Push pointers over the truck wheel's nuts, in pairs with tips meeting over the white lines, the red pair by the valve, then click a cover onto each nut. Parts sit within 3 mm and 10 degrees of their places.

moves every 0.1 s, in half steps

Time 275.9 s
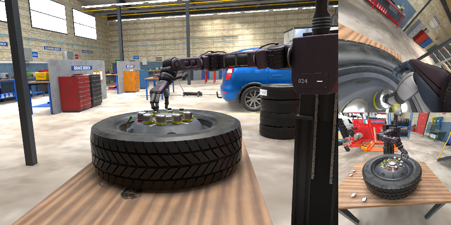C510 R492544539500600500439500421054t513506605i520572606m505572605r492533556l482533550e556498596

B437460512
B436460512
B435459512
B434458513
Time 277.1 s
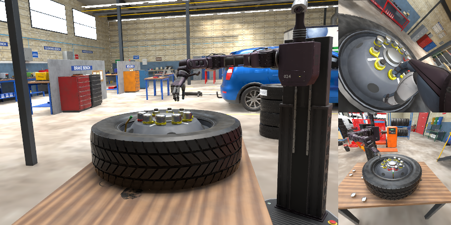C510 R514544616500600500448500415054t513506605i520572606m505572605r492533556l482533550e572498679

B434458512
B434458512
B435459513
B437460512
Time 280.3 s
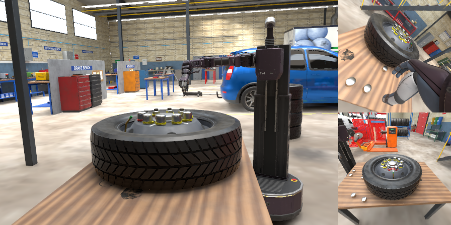C510 R526544721500600500464500407054t513506605i520572606m505572605r492533556l482533550e572498798

B502468523
B503462527
B503458529
B504453532
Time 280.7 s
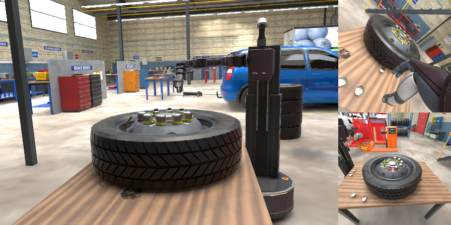C510 R518544717500600500470500404054t513506605i520572606m505572605r492533556l482533550e557498796

R502498500 B504448536
B504445538
B505443540
B505441542
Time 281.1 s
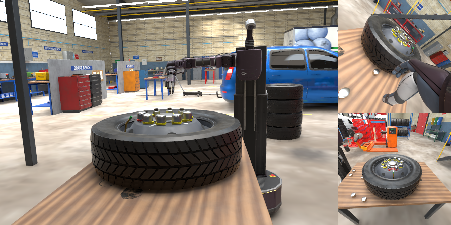C510 R504544708500600500481500402054t513506605i520572606m505572605r492533556l482533550e535498791

B505438544
B505437544
B506437544
B506437544
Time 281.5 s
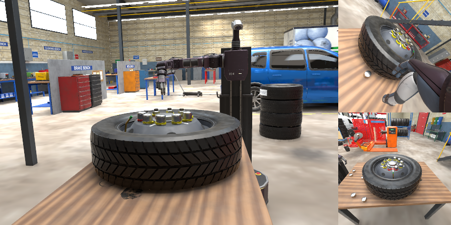C510 R488544694500600500495500400054t513506605i520572606m505572605r492533556l482533550e510498782

B505437544
B505438543
B505440542
B505444540
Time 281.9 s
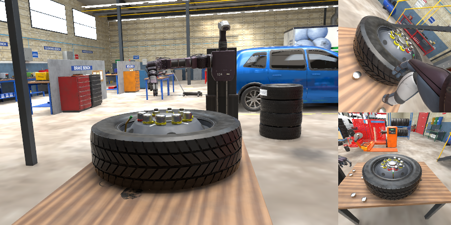C510 R475544681500600500507500400054t513506605i520572606m505572605r492533556l482533550e486498771

B504446538
B504449536
B504454532
B503459529
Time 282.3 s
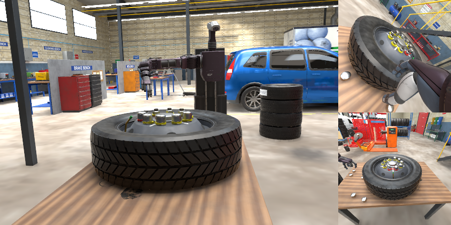C510 R467544669500600500517500402054t513506605i520572606m505572605r492533556l482533550e468498759

B502464525
B502469522
B502474518
B501480514
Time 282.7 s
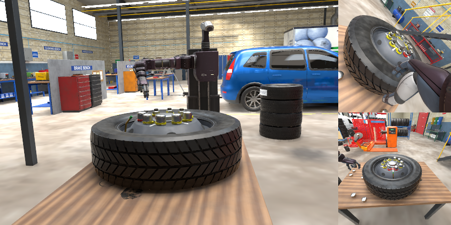C510 R462544661500600500523500403054t513506605i520572606m505572605r492533556l482533550e457498750

B501486510
B501492506
hold
hold
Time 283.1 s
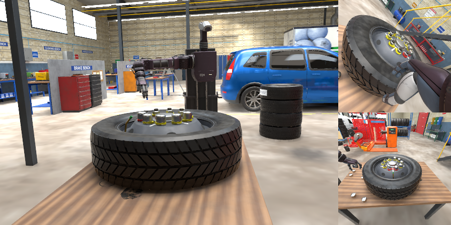C510 R461544659500600500525500403054t513506605i520572606m505572605r492533556l482533550e454498747

hold
hold
hold
hold
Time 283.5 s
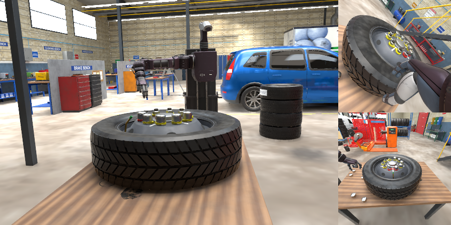C510 R461544659500600500525500403054t513506605i520572606m505572605r492533556l482533550e454498747

hold
hold
B503496500
B510487501
B518477501
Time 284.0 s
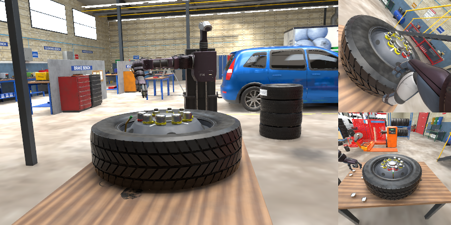C510 R459543657499600499525500403054t513506605i520572606m505572605r492533556l482533550e452498746

B526467501
B532459501
B537452502
B540449502
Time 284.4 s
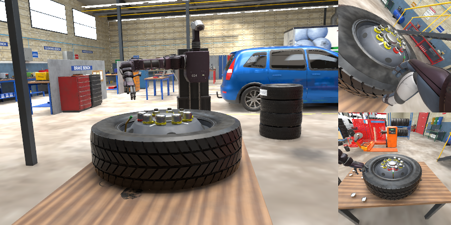C510 R443544641500600500525500403054t513506605i520572606m505572605r492533556l482533550e437498731

B541448502
B541448502
B540450503
B536454502
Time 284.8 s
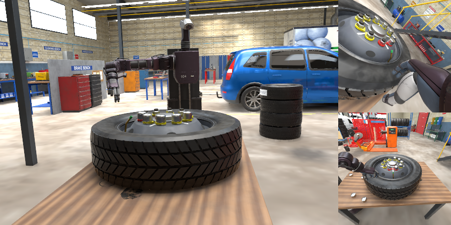C510 R424545621500600500526500403054t513506605i520572606m505572605r492533556l482533550e417498712

B531460502
B525468501
B518477501
B509488500
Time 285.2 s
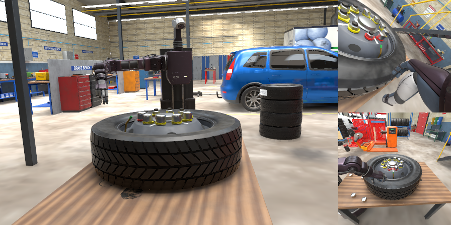C510 R413545610500600500526500404054t513506605i520572606m505572605r492533556l482533550e405498700

hold
hold
hold
hold
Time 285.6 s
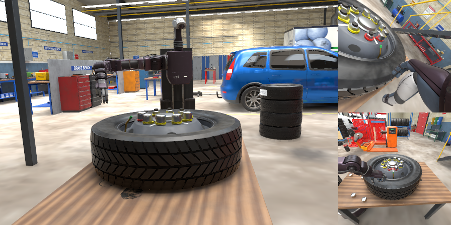C510 R413544611499600500526500403054t513506605i520572606m505572605r492533556l482533550e404498699

hold
R508492506500496500500
R522480516500490500500
R536478528500484500500
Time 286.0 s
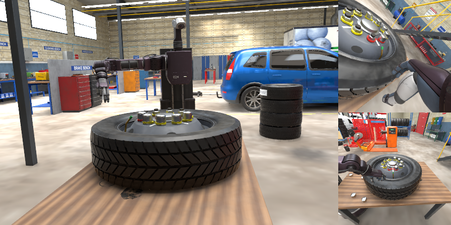C510 R415542612500600500530500405054t513506605i520572606m505572605r492533556l482533550e404498700

R548484536500476500500
R562490545500470500500
R573492553502464500500t500497500i500503500m500503500
R577494559502462500500
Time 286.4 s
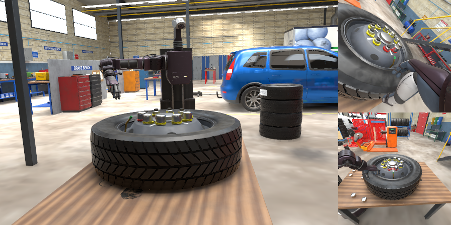C510 R428540622499600500550500414056t513505605i520574606m505573605r492533556l482533550e402496705

R579498559502460500500
R579500559500460498500t500499500
R577502557502460498500
R575504555502460500500
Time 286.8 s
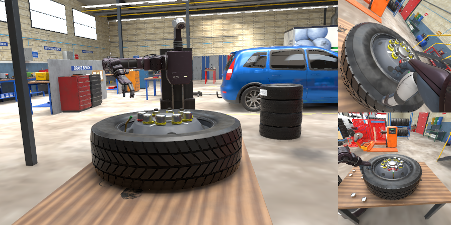C510 R443540633499600500572501430059t513503605i520575606m505575605r492533556l482533550e401495709

R573508553502460500500
R571510551500460498500
R569512551502460498500
R566512549502460500500
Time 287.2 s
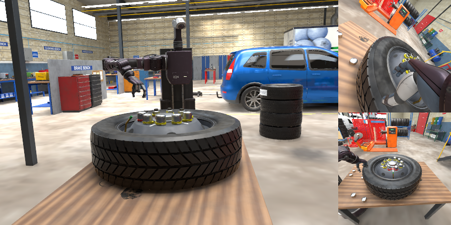C510 R455542643499600500587501450059t513503605i520575606m505575605r492533556l482533550e401495709

R564514545502460500500
R562516545500460498500
R560518545500462498500
R558520543500462498500
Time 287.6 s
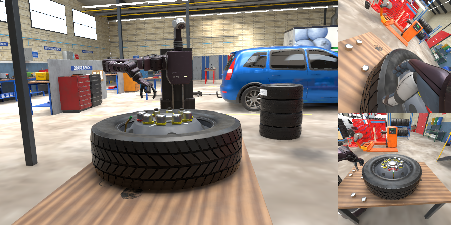C510 R468546653499600500598500479059t513503605i520575606m505575605r492533556l482533550e402497706

R558522543500460500500
R558524543500460500500
R556524543502462500500
R556528545502462500500e516518458
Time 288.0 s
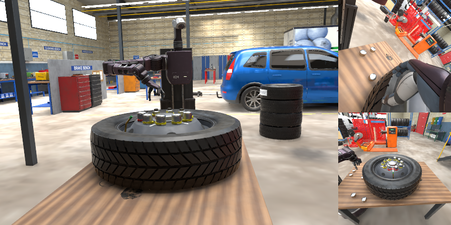C510 R479551662500600500600500506059t513503605i520575606m505575605r492533556l482533550e404501698

R556532547500462500500e518516456
R558534549500460498500
R561538551500460498500
R561542555500462500500
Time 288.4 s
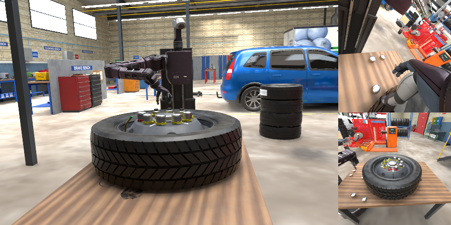C510 R491558672500600500594500534059t513503605i520575606m505575605r492533556l482533550e409506688

R563546557500462500500
R563550561500460500500
R563556563502460500500
R563560565500462500500
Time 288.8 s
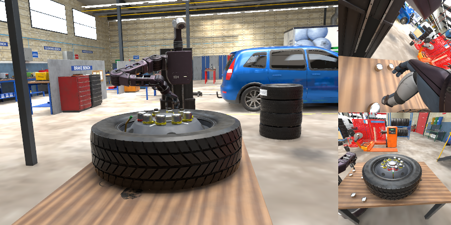C510 R503569684500600500581500558059t513503605i520575606m505575605r492533556l482533550e419516676

R565562567500462500500
R563564569500462498500
R563568569500462498500
R561570565500466500500
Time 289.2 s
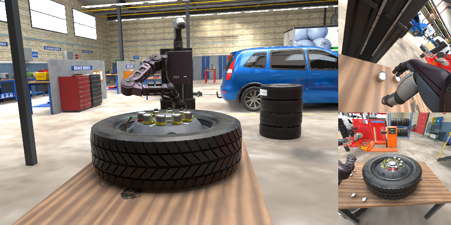C510 R514581697500600500566500575059t513503605i520575606m505575605r492533556l482533550e436531668

R559572563500466500500
R549566554500472500500
R536558540500478500500
R522546526500486500500
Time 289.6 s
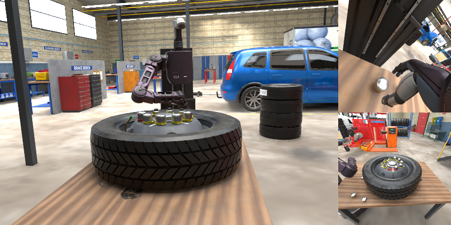C510 R524595707500600501549500587059t513503605i520575606m505575605r492533556l482533550e452543668

R512534514
R506520506
R502512502
R502506500
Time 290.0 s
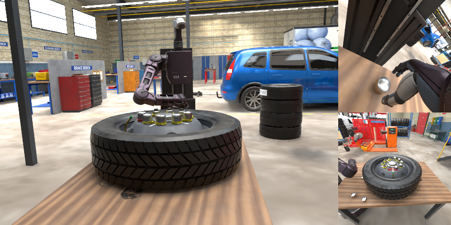C510 R525600709500600501547500589059t513503605i520575606m505575605r492533556l482533550e455546669

hold
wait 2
R502500504500498500500
R500502506
R500510508
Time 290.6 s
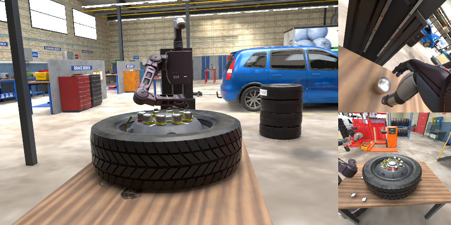C510 R525600710500600501546500589059t513503605i520575606m505575605r492533556l482533550e455546669

R500522508498500500500
R502532506
R502534502
R502532502
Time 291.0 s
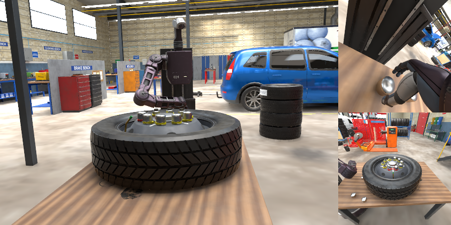C510 R525605711500600500546500589059t513503605i520575606m505575605r492533556l482533550e455548671

R502526502t500506500i500496500m500494500
R502518500t500512500i500490500m500488500
R502512500t500512500m500488500
Rt500511500i500490500m500488500
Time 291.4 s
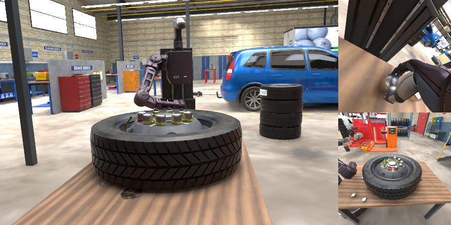C510 R525610711500600500546500589041t513513605i520567606m505565605r492533556l482533550e456550672

Rt500503500i500492500m501500500
Ri499499499m500499499r500500499
Rt501508499i499498499m500497499r500500498l500500498
Rm500497499r500500497
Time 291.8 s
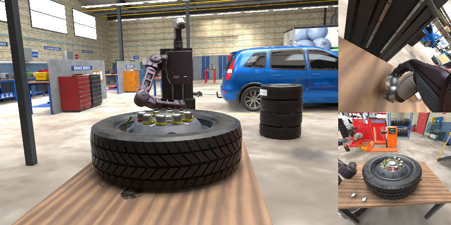C510 R525610711500600500546500589040t512512605i520565606m505564605r492533555l482533550e456550672

Rt501510498i500495499m500495499l500500498
Rr500500498l500500498
Rr500500498
R502498500m500495499r500500498l501500498
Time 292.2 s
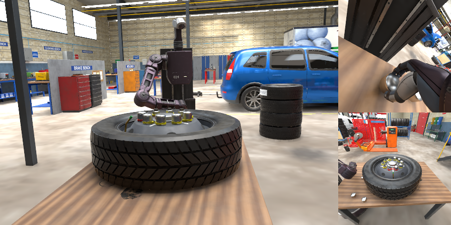C510 R525610711500600500546500589038t513514604i521565605m505563605r492533552l482533547e456550672

R500488500
R500476500r500500498l500500498e498486488
R500458498
R500442494500502500500
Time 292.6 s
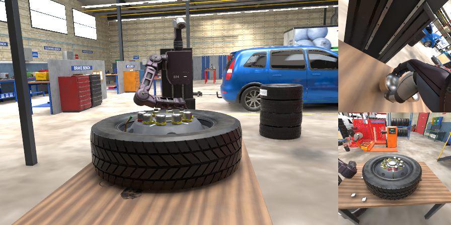C510 R525606711500600500546500589038t513514604i521565605m505563605r492533550l482533545e455547670

R496430478500510500500i499495500r500501499l500501499
R490424462500516500500
R484424450500520500500t500511499i499494500m500494499l500501499
R479426444500524500500t501512498i499493499r499501499l500501499
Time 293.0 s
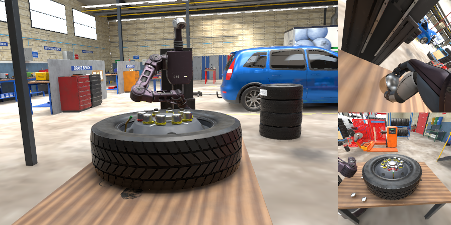C510 R523591704501600499554500584038t513514604i520565606m505563605r492534549l482534544e449540666

R479430440502526500500t501513498m500493498
R479434438502526500500
R479434434500526500500r500501499l500500499
R479436434500528502500
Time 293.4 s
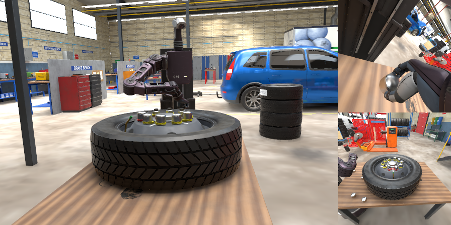C510 R519577691501600500568500573037t513514604i520564605m505562605r491535548l482535543e439529665

R479436432500528502500
R477438432500528500500
R477440430500530500500
R477444432500530500500
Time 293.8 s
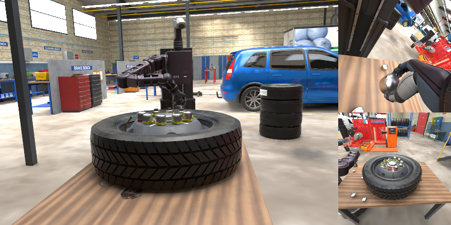C510 R514566679501600500580500560037t513514604i520564605m505562605r492536547l481535543e430519666

R475444428500530502500
R475448426500530502500
R473452424500530500500
R473458422500530500500
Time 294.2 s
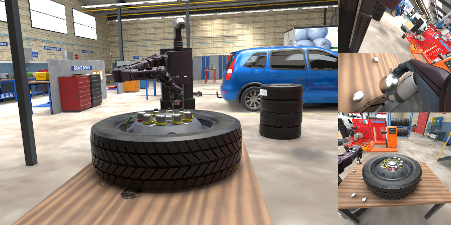C510 R508553662500600500592500539037t513514604i520564605m505562605r492536547l481535543e425511669

R471464420500532500500
R469470416500532502500e484474508
R467478416500532502500
R469482414498532500500
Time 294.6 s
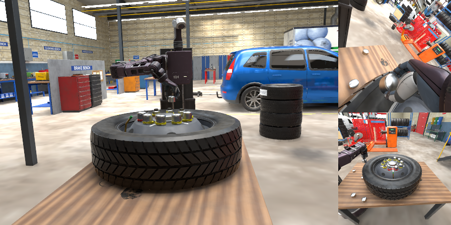C510 R502547645500600501598500518037t513514604i520564605m505562605r492536547l481535543e422506670

R469486412498534500500
R469488412498534502500
R469490412498532502500
R469492412500532500500
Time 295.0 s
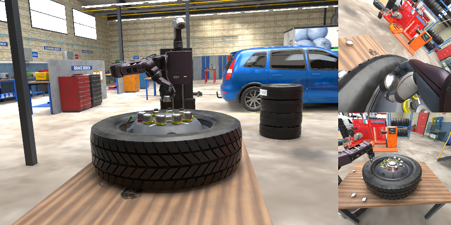C510 R495544627500600500600500494037t513514604i520564605m505562605r492536547l481535543e423505669

R469492414500532500500
R469492412498534500500e516492484
R469494412498534500500e520490480
R471498414498532500500e522492480
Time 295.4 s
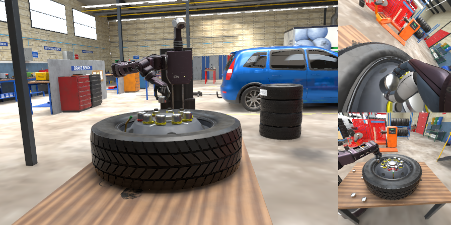C510 R488543609501600501596499472037t513514604i520564605m505562605r492536547l481535543e426504666

R475504424498528502500
R479506438498522502500
R486510458498516502500
R492512474498510500500
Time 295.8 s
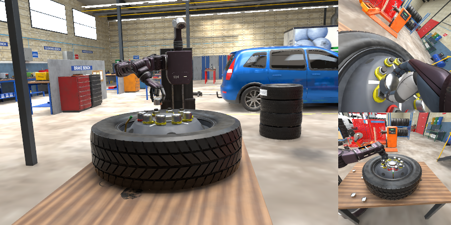C510 R484544596501600501590500457037t513514604i520564605m505562605r492536547l481535543e431504662

R498512490498506500500
R502508498
R502504502
R502502502
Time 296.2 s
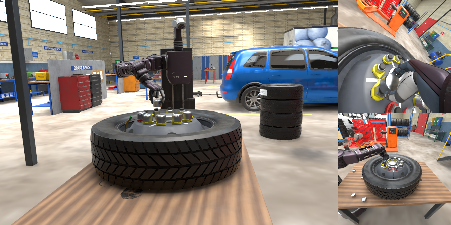C510 R483546594501600500589499454037t513514604i520564605m505562605r492536547l481535543e431505662

hold
Rt500512498r500501500
hold
hold
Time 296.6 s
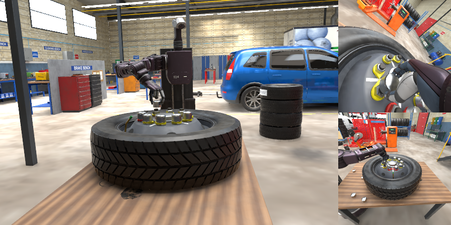C510 R483547594501600500589499454037t513513604i520564605m505562605r492536547l481535543e431505662

R498498502t501521495i499490498m500490497l501500501
R494500504t502532490i498485496m500485495
R492506504t503533489i498484496
R494514504t503530491i498485497
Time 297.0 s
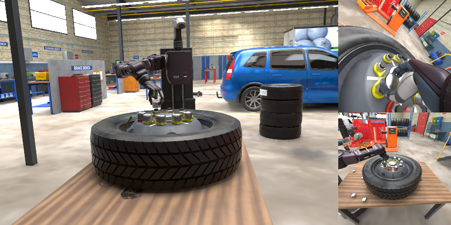C510 R482548594501600500589499454036t512515604i520564605m505562605r492536547l482535543e431505662

R496520504t503524494i499488498m500488496l500500499
R500522504
R500520502
R502520502i498487498
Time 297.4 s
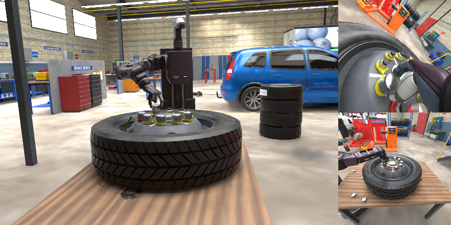C510 R481552594501600500589499454036t512515604i521564605m506562605r492536547l482535542e431508663

R502520502
R502520502
R502520502
R502522504
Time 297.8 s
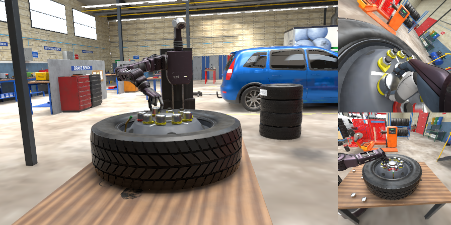C510 R481556594501600499589499454036t512515604i521564606m506562605r492536547l482535542e431510663

R502524504t503526493m499487496
R502528502t504529492i498485497m499486496
R502528502t504531490i498483496m500484495
R502524502t504533490i498482496m500484495
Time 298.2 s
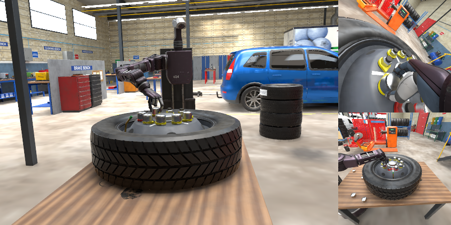C510 R481556595501600498589498454035t511515604i521563605m505561604r492536547l482535542e431510663

R502514502t504533489
R502502502
R502494502
R502490502
